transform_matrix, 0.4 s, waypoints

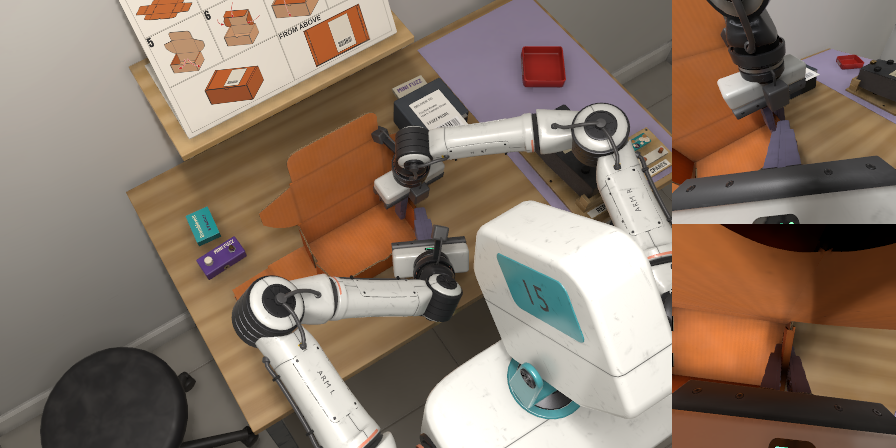R 540 -92 24, 8 0 -100, 2 -100 0, 9. L 478 -87 100, 76 -39 -52, -45 -89 1, 0. Base. Camera -44 313 1341, 43 -18 -89, -51 -86 -7
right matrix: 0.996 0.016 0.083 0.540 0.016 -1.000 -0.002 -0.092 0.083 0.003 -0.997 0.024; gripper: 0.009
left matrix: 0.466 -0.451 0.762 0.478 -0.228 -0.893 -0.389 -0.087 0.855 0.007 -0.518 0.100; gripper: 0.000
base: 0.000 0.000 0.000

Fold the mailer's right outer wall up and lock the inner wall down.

right matrix: 0.997 0.024 0.069 0.540 0.024 -1.000 0.000 -0.091 0.069 0.002 -0.998 0.024; gripper: 0.000
left matrix: 0.526 -0.450 0.722 0.476 -0.260 -0.893 -0.367 -0.084 0.810 0.006 -0.587 0.067
base: 0.000 0.000 0.001
